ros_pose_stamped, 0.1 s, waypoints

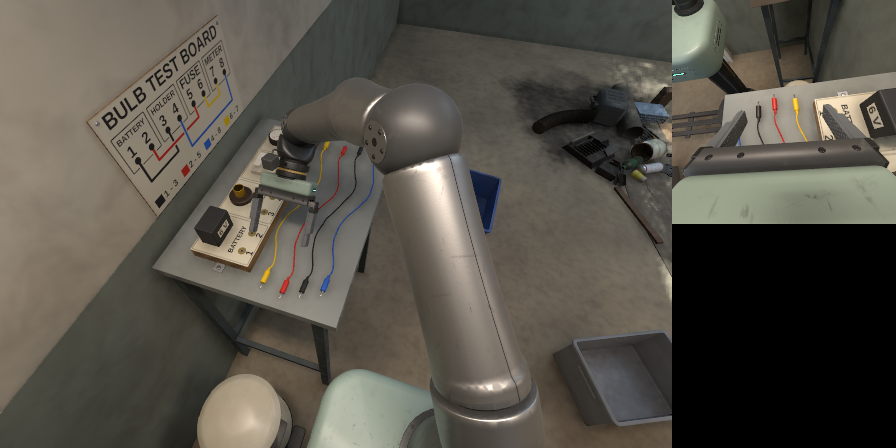R 330 406 931, -73 0 -68, 3 100 -4, 110. Camera 2 173 1504, 55 18 -81, 31 -95 0
pose: {position: {x: 0.3303, y: 0.4062, z: 0.9313}, orientation: {x: -0.023, y: -0.917, z: 0.012, w: 0.398}}
gripper: {position: 0.1100}

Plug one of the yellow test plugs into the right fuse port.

pose: {position: {x: 0.3082, y: 0.4247, z: 0.9252}, orientation: {x: 0.014, y: -0.906, z: 0.006, w: 0.422}}
